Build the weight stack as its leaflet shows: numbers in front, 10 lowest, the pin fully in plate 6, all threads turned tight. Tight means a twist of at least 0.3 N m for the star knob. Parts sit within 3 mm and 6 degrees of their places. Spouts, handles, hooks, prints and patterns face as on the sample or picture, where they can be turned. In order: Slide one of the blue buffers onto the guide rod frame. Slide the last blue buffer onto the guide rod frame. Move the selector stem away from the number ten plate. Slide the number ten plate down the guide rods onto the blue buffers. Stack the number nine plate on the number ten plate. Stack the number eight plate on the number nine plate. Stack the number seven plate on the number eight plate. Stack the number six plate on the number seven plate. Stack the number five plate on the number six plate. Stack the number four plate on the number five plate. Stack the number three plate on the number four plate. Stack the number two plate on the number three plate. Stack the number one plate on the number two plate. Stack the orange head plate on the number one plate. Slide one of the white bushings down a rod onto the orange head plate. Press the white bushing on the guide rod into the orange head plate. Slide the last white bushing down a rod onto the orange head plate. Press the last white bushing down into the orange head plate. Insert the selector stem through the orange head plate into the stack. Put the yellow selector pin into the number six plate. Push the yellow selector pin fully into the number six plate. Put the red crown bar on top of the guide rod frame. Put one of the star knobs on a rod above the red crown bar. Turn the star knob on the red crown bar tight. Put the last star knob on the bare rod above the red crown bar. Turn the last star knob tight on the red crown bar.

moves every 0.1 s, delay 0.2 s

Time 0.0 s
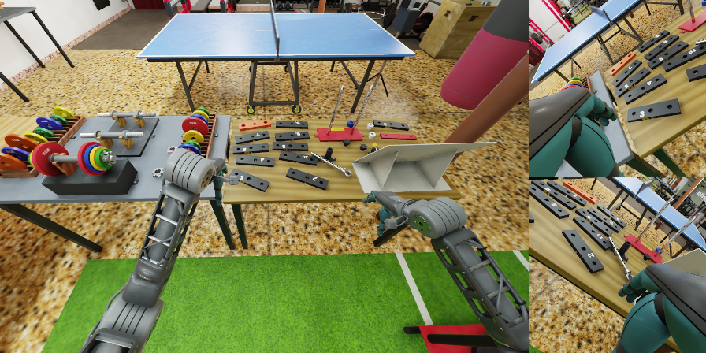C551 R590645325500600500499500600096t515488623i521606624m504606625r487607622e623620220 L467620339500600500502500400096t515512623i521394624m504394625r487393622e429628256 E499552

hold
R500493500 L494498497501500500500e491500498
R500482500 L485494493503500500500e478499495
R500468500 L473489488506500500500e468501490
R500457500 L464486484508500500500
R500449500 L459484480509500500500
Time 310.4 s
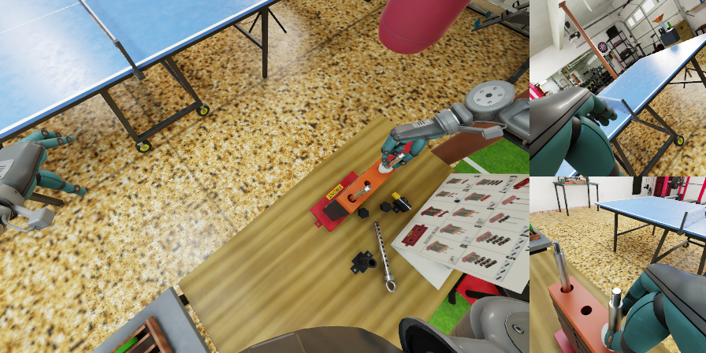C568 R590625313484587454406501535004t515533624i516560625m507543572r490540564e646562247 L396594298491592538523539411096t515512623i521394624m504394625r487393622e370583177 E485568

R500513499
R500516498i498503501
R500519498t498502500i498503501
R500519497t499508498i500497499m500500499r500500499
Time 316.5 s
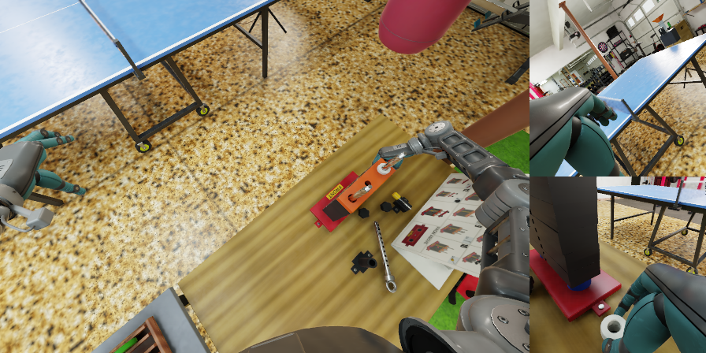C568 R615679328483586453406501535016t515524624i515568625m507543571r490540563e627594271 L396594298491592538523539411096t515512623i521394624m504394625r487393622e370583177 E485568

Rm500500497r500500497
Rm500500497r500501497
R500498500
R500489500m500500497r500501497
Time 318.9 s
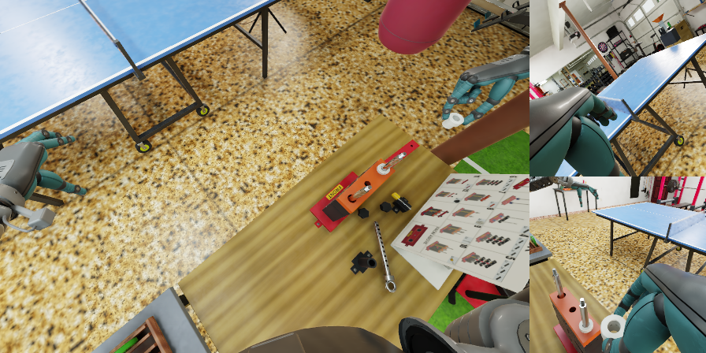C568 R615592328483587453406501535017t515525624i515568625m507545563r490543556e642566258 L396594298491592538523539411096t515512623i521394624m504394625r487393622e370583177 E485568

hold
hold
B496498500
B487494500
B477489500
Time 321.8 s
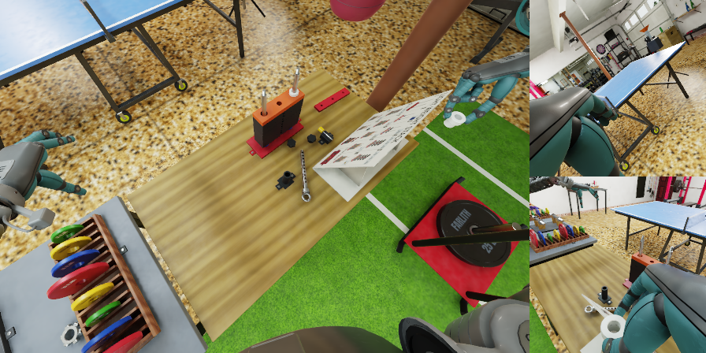C568 R615592328483586453406501535017t515525624i515568625m507545563r490543556e642566258 L396594298491592538523539411096t515512623i521394624m504394625r487393622e370583177 E485568

R489500504500503500500
R476500508500506500500
R462500512500510500500
R453500515500513500500
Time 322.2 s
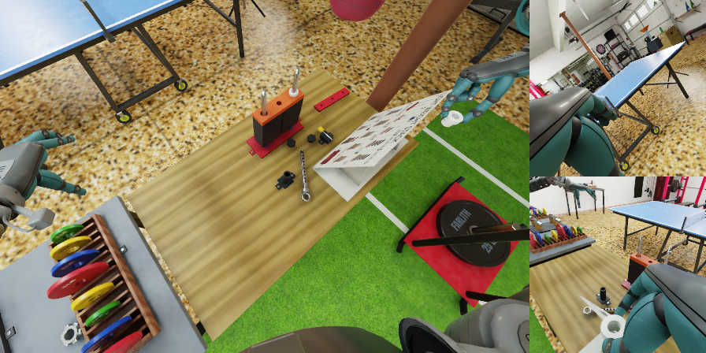C568 R613592328482586453407501536017t515525624i515568625m507544563r490543556e642566258 L396594298491592538523539411096t515512623i521394624m504394625r487393622e370583177 E485568

R448501517500514500500
R446501517500514500500
R446501517500515501500
R446500517501515501500
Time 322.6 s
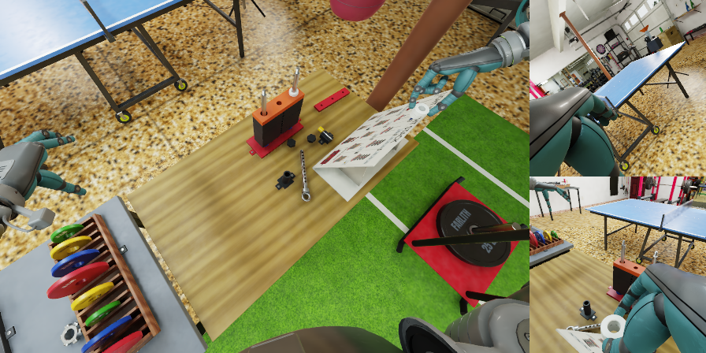C568 R593592335474586457415501552017t515525624i515568625m507545563r490543556e641567259 L396594298491592538523539411096t515512623i521394624m504394625r487393622e370583177 E485568

R446500518501515500500
R446500518501515500500
R446500518500515501500
R446500517500515501500e487505520
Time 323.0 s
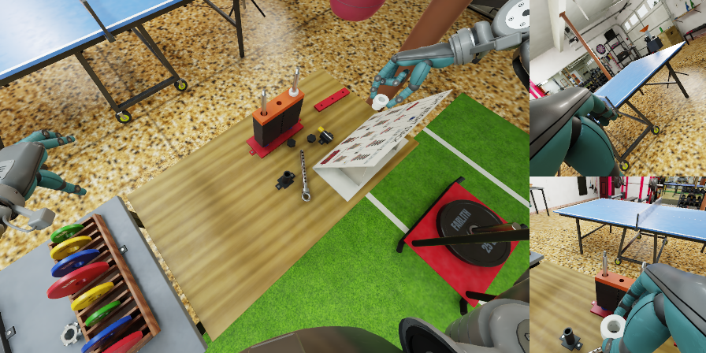C568 R570592343466587463427501569017t515525624i515568625m507545563r490543556e639569263 L396594298490592538523539411096t515512623i521394624m504394625r487393622e370583177 E485568

R445500517501515500500
R445500517501515500500
R446501517500515500500
R446501517500515500500
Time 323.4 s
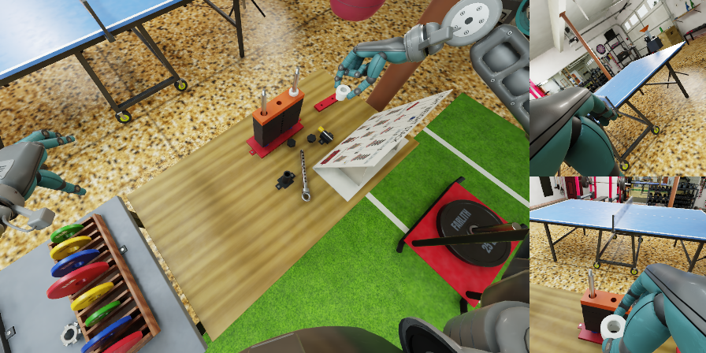C568 R551592349460586470441501581017t515525624i515568625m507545563r490543556e633572271 L396594298490592538523539411096t515512623i521394624m504394625r487393622e370583177 E485568

R446501517501515500500
R445500517501515500500
R446500517500515500500
R447500517500514501500e463499527
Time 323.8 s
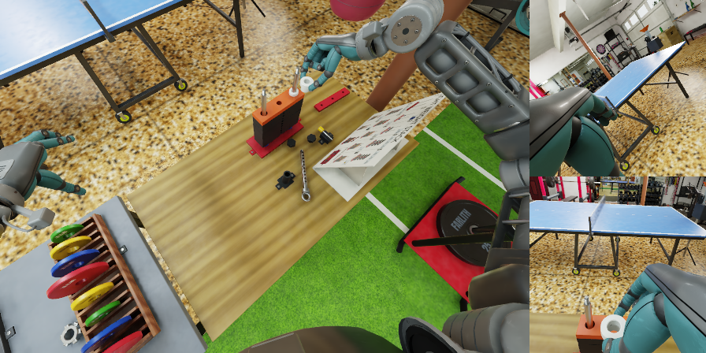C568 R526593358454587480461500592017t515525624i515568625m507545563r490543556e623575283 L396594298490592538523539411096t515512623i521394624m504394625r487393622e370583177 E485568

R454503515500512500500
R463507511501510500500
R476513507501507500500
R488516503500504500500
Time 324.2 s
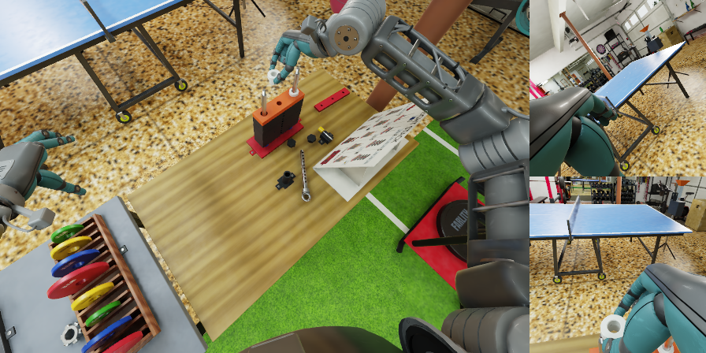C568 R505594364451587488478501598017t515525624i515568625m507545563r490543556e608575294 L396594298490592538523539411096t515512623i521394624m504394625r487393622e370583177 E485568

R497512501
R500505501
hold
hold
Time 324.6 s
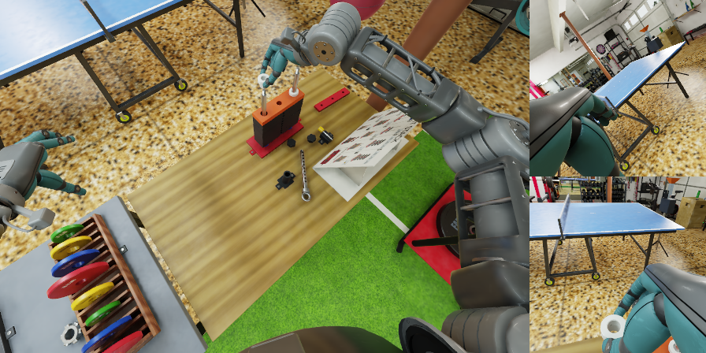C568 R500599366451587491483501599017t515525624i515568625m507545563r490543556e603577296 L396594298490592538523539411096t515512623i521394624m504394625r487393622e370583177 E485568

hold
R500502500
R500504500
R501506500
R501506500
R501507500
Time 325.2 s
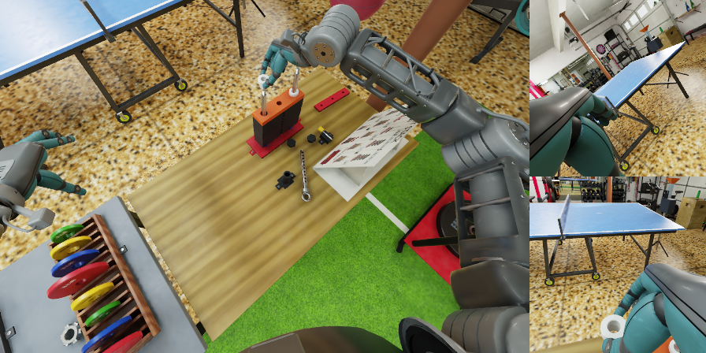C568 R500599366451587491483501599017t515525624i515568625m507545563r490543556e603578296 L396594298491592538523539411096t515512623i521394624m504394625r487393622e370583177 E485568

R500507499
R500506499
R500506500
R500506500
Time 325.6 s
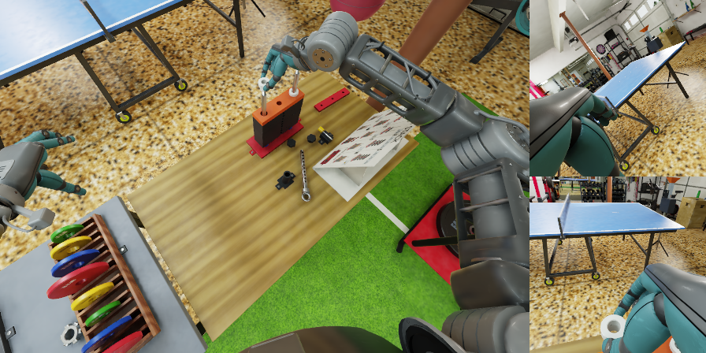C568 R501602366451587491483501599017t515525624i515568625m507545563r490543556e603579296 L396594298491592538523539411096t515512623i521394624m504394625r487393622e370583177 E485568

R500506500
R500506500
R500506500
R500506500
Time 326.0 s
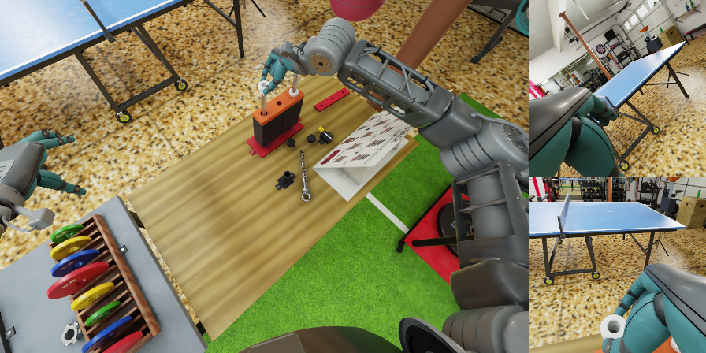C568 R501604366451587491483501599017t515525624i515568625m507545563r490543556e604580296 L396594298491592538523539411096t515512623i521394624m504394625r487393622e370583177 E485568

R500506500
R501507500
R501506500
R500503500
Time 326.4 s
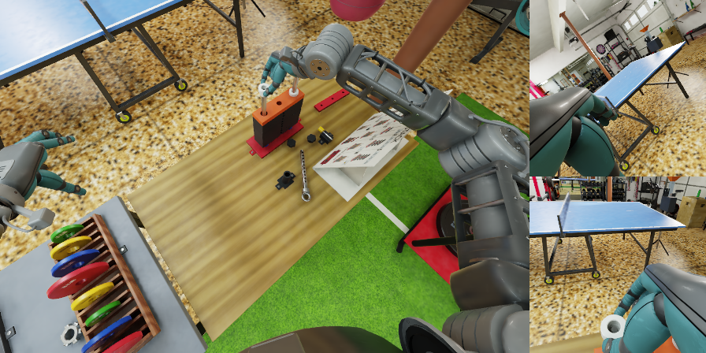C568 R501607366451587491483501599017t515525624i515568625m507545563r490543556e604581295 L396594298491592538523539411096t515512623i521394624m504394625r487393622e370583177 E485568

R499501500499500500500
hold
hold
R501512500
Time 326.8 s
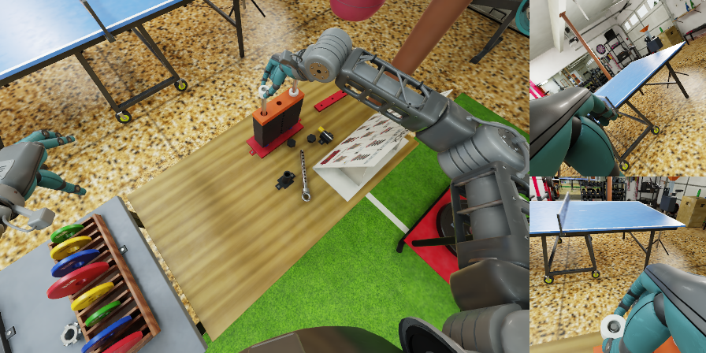C568 R501608366451587491483501599017t515525624i515568625m507545563r490543556e604581295 L396594298491592538523539411096t515512623i521394624m504394625r487393622e370583177 E485568

R501526500
R500538499e502511496
R500540499
R501533500
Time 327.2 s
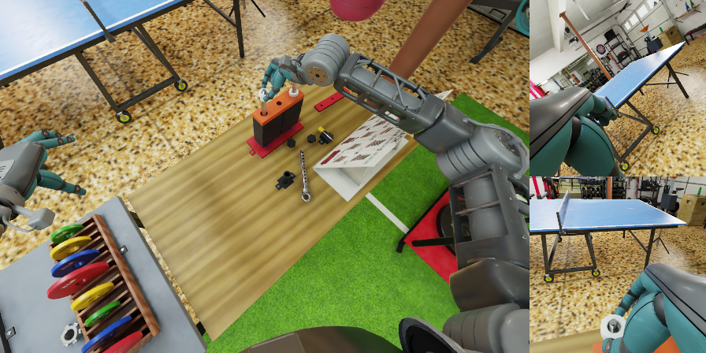C568 R501613366451587490483501599017t515525624i515568625m507545563r490543556e604583295 L396594298491592538523539411096t515512623i521394624m504394625r487393622e370583177 E485568

R500523499
R500514499
R500510500
hold
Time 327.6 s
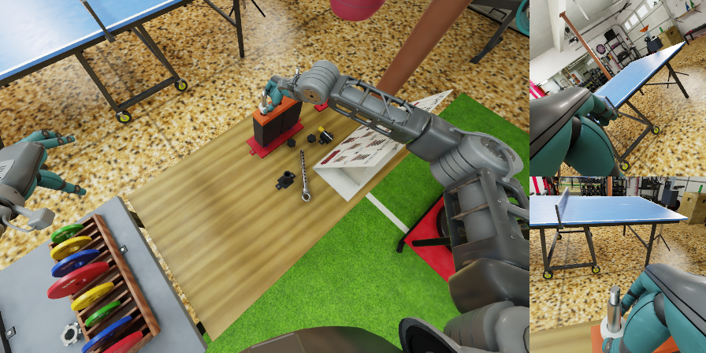C568 R501625366451587490483501599016t515525624i515568625m507545563r490543556e604587293 L396594298491592538523539411096t515512623i521394624m504394625r487393622e370583177 E485568

hold
hold
Rt501508498i501492498
Rt500501500i500499500
Rt500498500i500502500
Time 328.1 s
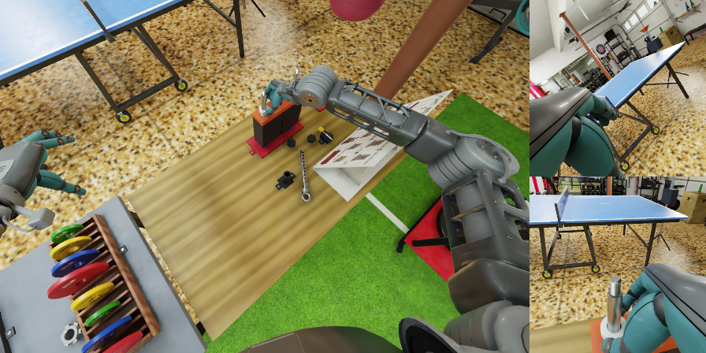C568 R501629366451587490483501599017t515525624i515568625m507545563r490543556e604588293 L396594298491592538523539411096t515512623i521394624m504394625r487393622e370583177 E485568

Rt500497500i500502500
hold
Ri500501500
R500498500
R500494500
R500490501m500499505r500499504
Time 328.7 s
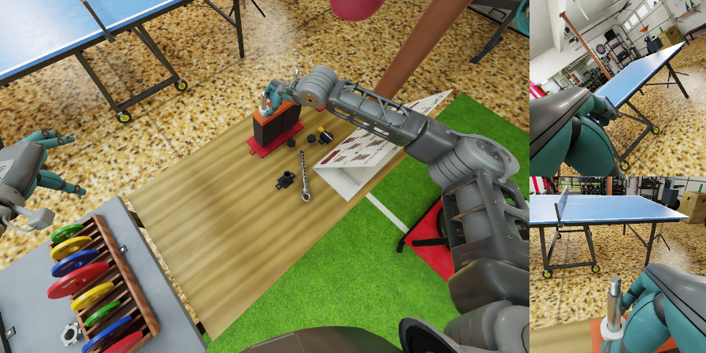C568 R501629366451587490483501599021t515522624i515571625m507545563r490543556e604588293 L396594298491592538523539411096t515512623i521394624m504394625r487393622e370583177 E485568

R499489501m500499506r500499505
R499492501m500499507r500499505
R499496500m500500506r500499505
Ri500501500m500500505r500499505
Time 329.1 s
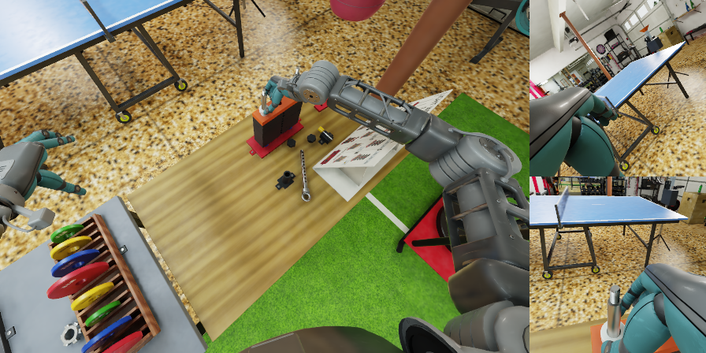C568 R501625366451587490483501599021t515522624i515572625m507543568r490542560e604587294 L396594298491592538523539411096t515512623i521394624m504394625r487393622e370583177 E485568

R500499500t500505500i500495500r500499504
Rt500510500i500490500m500500502
Rt500504499i500496499
Rt500502500i500496500
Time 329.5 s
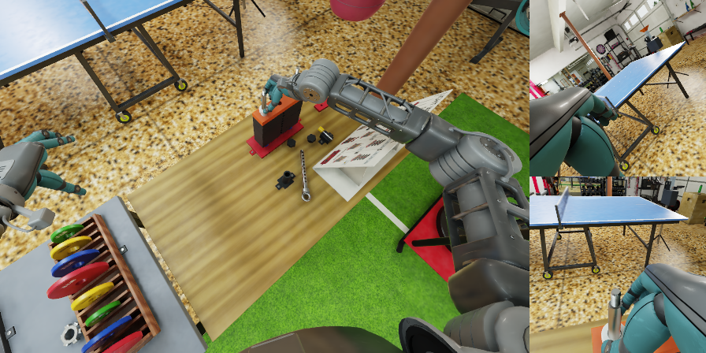C568 R500625366451587490483501599020t515522624i515571625m507543573r490540565e603587294 L396594298491592538523539411096t515512623i521394624m504394625r487393622e370583177 E485568

Rt500502500i500497500
Rt500502501
Rt500503500
Rt500503499i501495499
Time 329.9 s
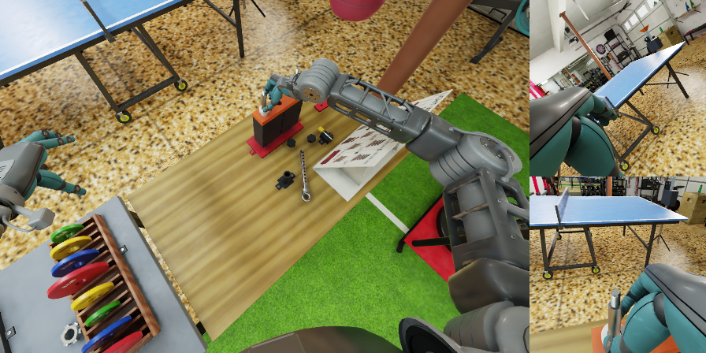C568 R500625366451587490483501599011t515528624i515564625m507543574r490540566e603587294 L396594298491592538523539411096t515512623i521394624m504394625r487393622e370583177 E485568

R500501500t501509497i502490497m500500497r500501498
R500504500t500502500i500498500m499500500r500500501
R500507500t500507499i501494498m500500498r500500499
R500510500500500499500t501512497i502489496m500500497r500500497
R500513499r500500497
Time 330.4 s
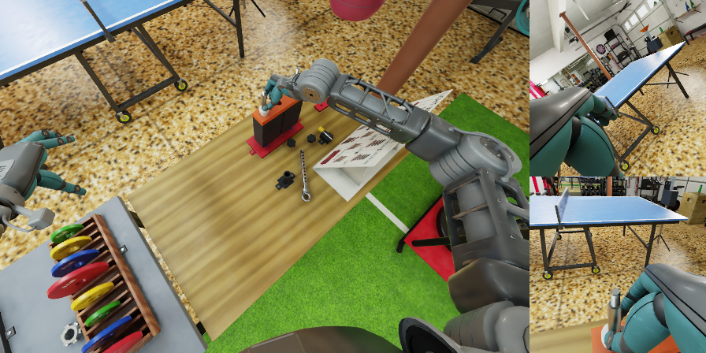C568 R500625366451587491483501599004t516532623i516559625m507543573r490541565e603587294 L396594298491592538523539411096t515512623i521394624m504394625r487393622e370583177 E485568

R500515499t500510497i501493498m500500497r500500497
R500518499t498510497i500494498m500500497r500500497
R500521498t498512496i500492497m500500497
R500525497t499515496i501491497m500500497r500500497
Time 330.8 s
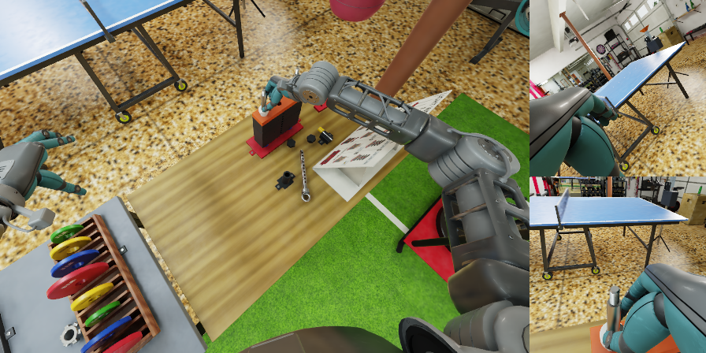C568 R500626366451587491483501599004t518532624i517558624m507543570r490540563e603588293 L396594298491592538523539411096t515512623i521394624m504394625r487393622e370583176 E485568

R500527497m500500497r500501497
R500530496m500500497
Rr500501498
R500528495m500501498r500501499
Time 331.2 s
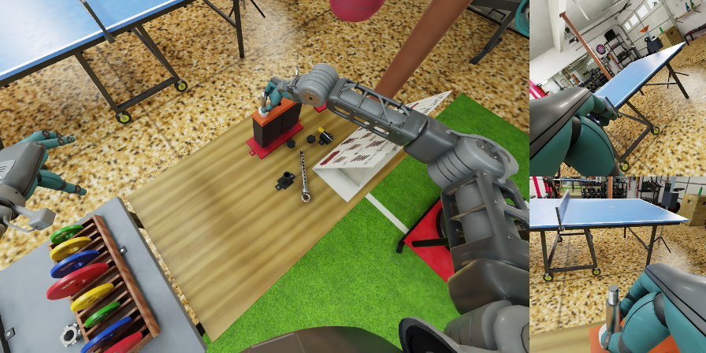C568 R500627367450586491483500599004t519530624i517555623m507543566r490541559e603589293 L396594298491592538523539411096t515512623i521394624m504394625r487393622e370583176 E485568

hold
Rm500501499r500501499
Rt497513497i500495499
R500529493t499504499i500498499
R500529491t500501500i500499500r500499501e499505499
R500529490t499501500i500500501
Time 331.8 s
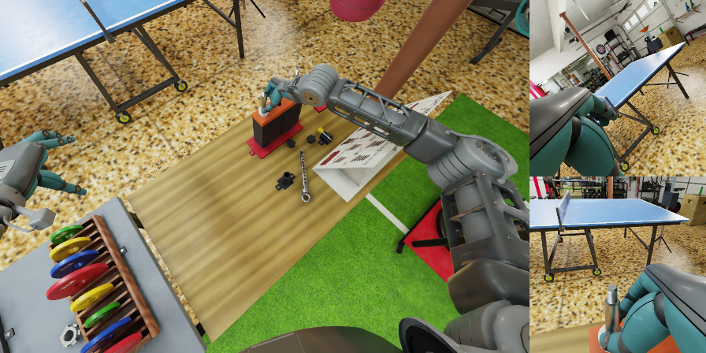C568 R500627367449586491483500598005t521529624i518553622m507545563r490543556e603589293 L396594298491592538523539411096t515512623i521394624m504394625r487393622e370583176 E485568

R500529489t492501500i497510504m500499511r500498510
R500530489t492508499i498505503m500499510r500498508
R500531489t492514497i499500501m500500505r500500503
Rt493516496i500496499m500500497r500500497
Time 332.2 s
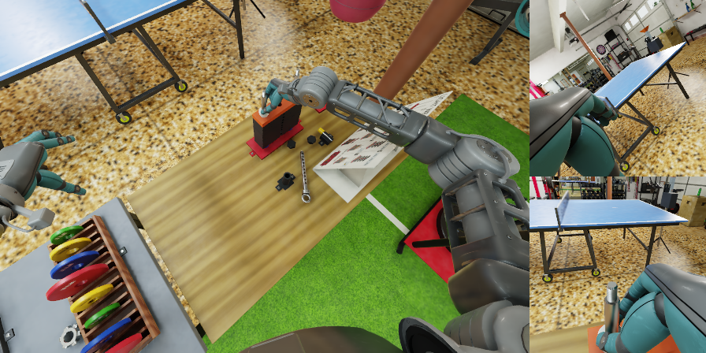C568 R500628367449586492483499599006t524527624i518552621m507544565r490541559e604589292 L396594298491592538523539411096t515512623i521394624m504394625r487393622e370583176 E485568

Rm500500497
Rt493513497i500496499m500500497r500500497
Rt493512497m500500497r500501497
R502527491t493511497
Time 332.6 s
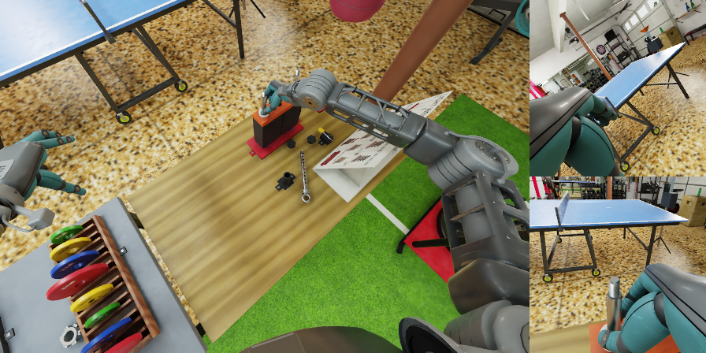C568 R500629367449586492483499599004t523530624i517554622m507544569r490540561e604589292 L396594298491592538523539411096t515512623i521394624m504394625r487393622e370583176 E485568

R502529491t493510498i500497500m500500497r500501498
R501531491t493509498i500498500m500500497r500501498
R501532490
R501533490i500499501m500501498r500501499
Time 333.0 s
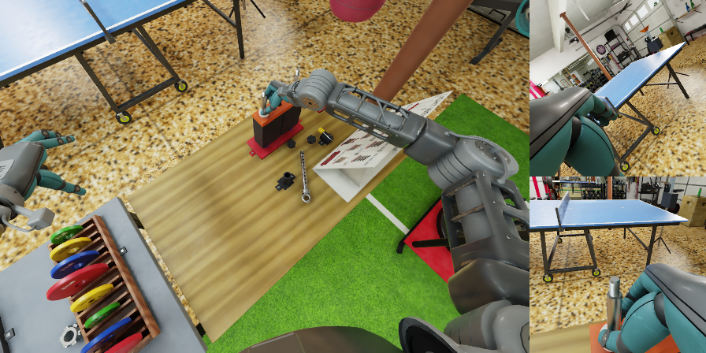C568 R500629367449586492483499599004t523530624i517554622m507544566r490541558e604589292 L396594298491592538523539411096t515512623i521394624m504394625r487393622e370583176 E485568

R501535489i500498501
R501536489t493512497i500497500
Rt493512497
Rt492511497i499499500
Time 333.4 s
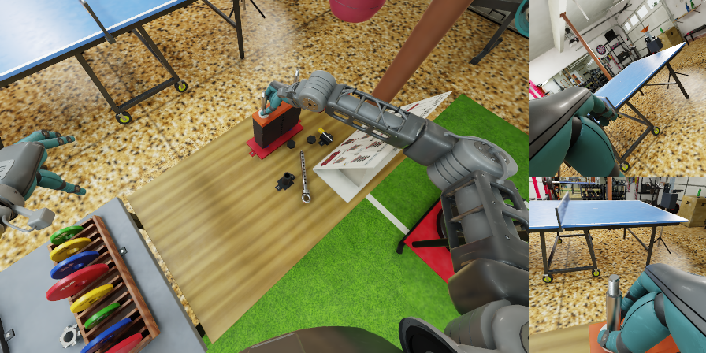C568 R500630367449586493483498599004t524530624i517553622m507545563r490543556e604590292 L396594298491592538523539411096t515512623i521394624m504394625r487393622e370583176 E485568

Rt492510498
Rt493511497i500497500
R501534489t494510498
R501526490t498503499i500499500
R501517491t500499500i500501500
R501507493t500496500i500503500
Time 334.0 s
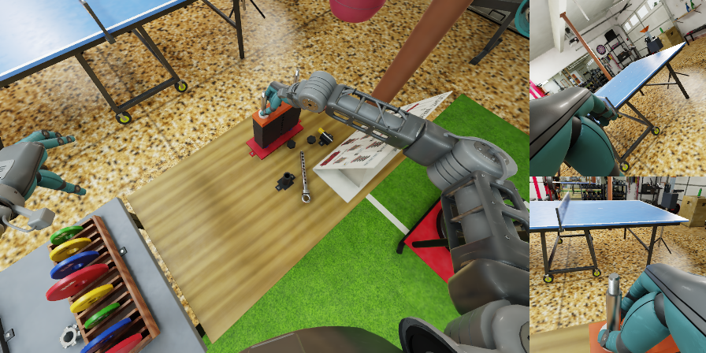C568 R500630367449586492483499599004t524530623i517554621m507545563r490543556e604590292 L396594298491592538523539411096t515512623i521394624m504394625r487393622e370583176 E485568

R501497495t499494500i499505501
R504486498t495490501i498514503m500499505r500498504
R509475501t494492501i498516503m500498507r500499505
R517464505t493495501i498515503m499498508r500499505e512482499
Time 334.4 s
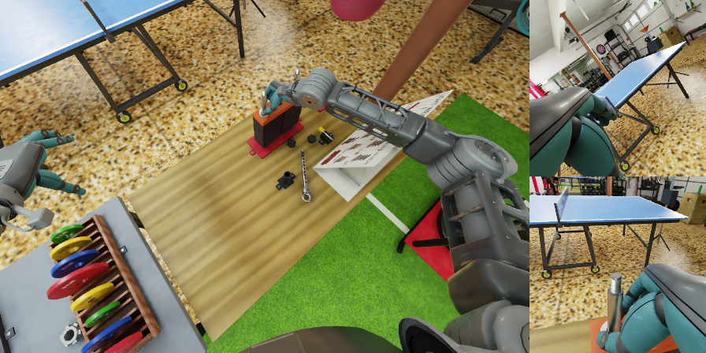C568 R501630366451587491483501599010t524527623i517559622m507545563r490543556e603589293 L396594298491592538523539411096t515512623i521394624m504394625r487393622e370583177 E485568

R523457506i499506501m499500506r500499506e516478497
R524451505i500500501m500501504
R521448504t498500500i500498500
R513447502t499500500
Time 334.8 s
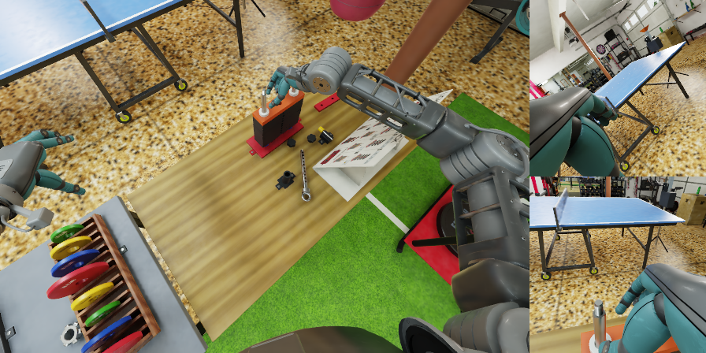C568 R506616367451587491483501599025t517519624i515576626m506543571r490541562e607583293 L396594298491592538523539411096t515512623i521394624m504394625r487393622e370583177 E485568

R506449501m500500501r500500501
R502458500
R500470500
R500485500
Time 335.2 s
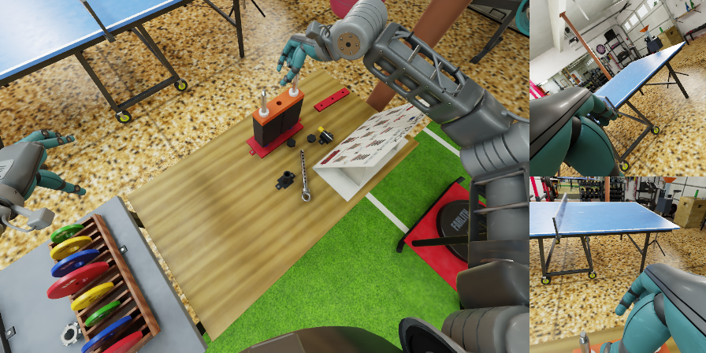C568 R513595368452587491483501599025t515519624i515574626m507544574r490540566e610576293 L396594298491592538523539411096t515512623i521394624m504394625r487393622e370583177 E485568

hold
hold
hold
hold
